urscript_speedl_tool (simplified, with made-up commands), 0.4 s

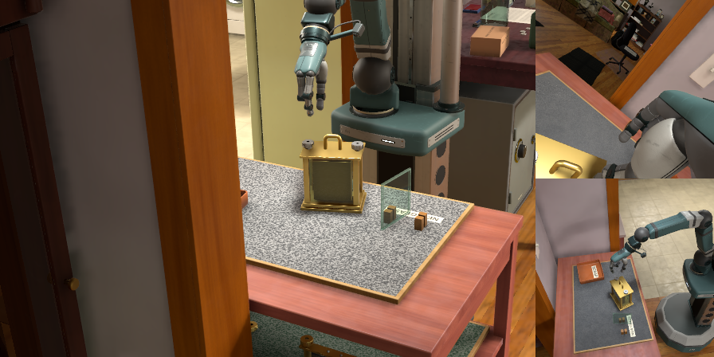R 65 657 1714, 5 99 -15, -47 -11 -88, 20, tips 15 23 124, 15 71 125, 6 43 74. Base. Camera 897, -2 43 90, 100 5 0

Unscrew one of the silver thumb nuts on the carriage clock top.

speedl(in_tool([-0.008, 0.000, 0.018, -0.08, 0.25, 0.32]), a=5)
rq_move(200)
set_thumb([0.000, 0.000, 0.000])
set_index([0.000, 0.000, 0.000])
set_middle([0.000, 0.000, 0.000])
set_base([0.000, 0.000, 0.000])
